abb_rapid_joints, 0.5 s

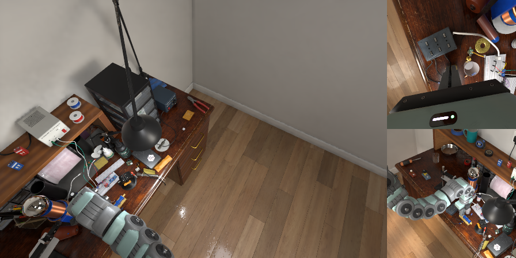R joints -78 6 10 22 22 -35 -87, 266 431 30, -5 1 -100, 26 97 0, 4. Torso joints 507. Base. Camera 284 20 979, 49 15 -86, 29 -96 0
MoveAbsJ [-78.5,5.7,9.9,21.6,22.3,-34.6,-87.2], vmax, fine, tool0;
g_MoveTo 3.8;
Set_torso [506.9];
Set_base [0.0,0.0,0.0];

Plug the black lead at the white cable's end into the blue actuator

MoveAbsJ [-78.6,5.7,9.9,21.5,22.3,-34.5,-87.3], vmax, fine, tool0;
g_MoveTo 18.8;
Set_base [0.1,0.0,0.0];
